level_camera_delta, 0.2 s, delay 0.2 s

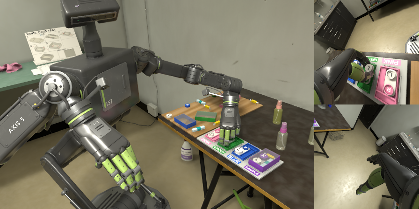R -119 371 428, 0 100 0, 85 0 -53, 96, tips 15 -12 123, 21 106 124, 4 106 125, -13 107 122, -28 104 102. L 224 587 825, 0 100 0, 28 0 96, 22, tips 21 -26 124, 24 -64 125, 6 -62 124, -10 -43 56, -22 -42 51. Base. Camera 620, -4 44 90, 100 8 0

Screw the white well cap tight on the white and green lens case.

R500500500500500500500 L500500499500501500514t493505500i500492500m501490501r500502509l501503507
